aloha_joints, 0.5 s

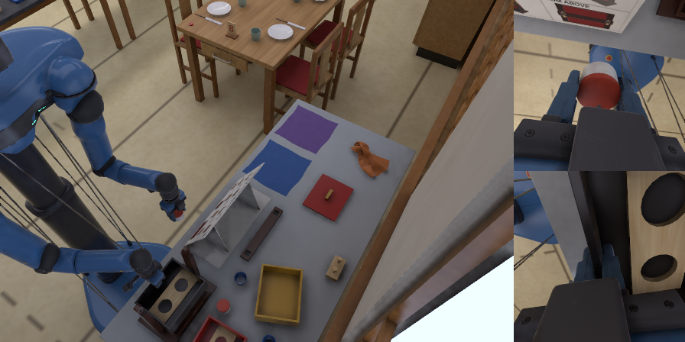R joints -33 6 91 0 -96 -58, 413 0 129, 1 0 -100, 100 2 1, 12. L joints 8 -17 127 0 -110 -8, 316 251 202, 0 0 -100, 0 -100 0, 50. Torso joints 844. Base. Camera 997 -168 1531, -33 48 -82, 83 56 0
[0.146, -0.304, 2.225, -0.001, -1.920, -0.148, 0.53, -0.576, 0.106, 1.584, -0.003, -1.684, -1.013, 0.13, 0.844, 0.000, 0.000, 0.000]

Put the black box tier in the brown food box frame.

[0.146, -0.305, 2.227, -0.001, -1.920, -0.148, 0.47, -0.579, 0.110, 1.424, -0.008, -1.518, -1.008, 0.00, 0.845, 0.000, 0.000, 0.000]
